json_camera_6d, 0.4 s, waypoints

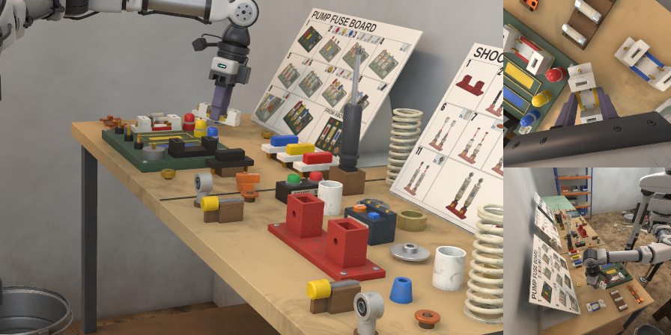R -72 -116 1809, -23 95 20, 26 -13 96, 35. Base. Camera 1208, 6 -96 -28
{"arm": {"position": [-0.072, -0.116, 1.809], "rotation": [-0.938, -0.274, 0.212, 0.256, -0.135, 0.957], "gripper": 0.035}, "base": [0.000, 0.000, 0.000]}

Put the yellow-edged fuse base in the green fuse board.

{"arm": {"position": [-0.087, -0.150, 1.776], "rotation": [-0.971, -0.222, 0.089, 0.129, -0.176, 0.976], "gripper": 0.026}, "base": [0.000, 0.000, 0.000]}
